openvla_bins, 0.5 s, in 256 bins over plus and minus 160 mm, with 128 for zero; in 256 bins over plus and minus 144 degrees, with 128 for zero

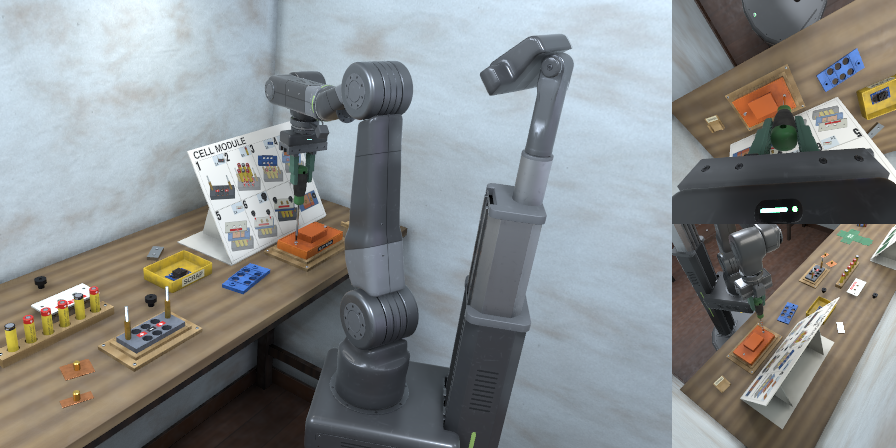R -86 -114 1552, -8 91 41, -81 18 -55, 31. Base. Camera 1587, 8 -91 -41

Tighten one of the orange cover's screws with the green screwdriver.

128 128 130 133 78 106 50 128 128 128
